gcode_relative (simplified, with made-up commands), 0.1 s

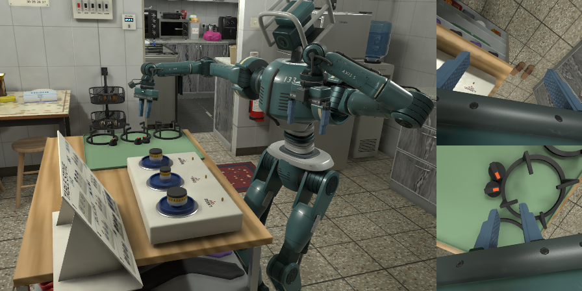R 366 -583 125, 19 8 -98, 33 -94 -1, 30. L 289 284 298, 0 0 -100, 1 100 0, 110. Base. Camera 1191 970 632, -60 -72 -35, -78 62 4

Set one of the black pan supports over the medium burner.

T1 G91 G1 X-7.4 Y-18.1 Z-7.0 A-0.7 B1.0 C1.9 S29.9
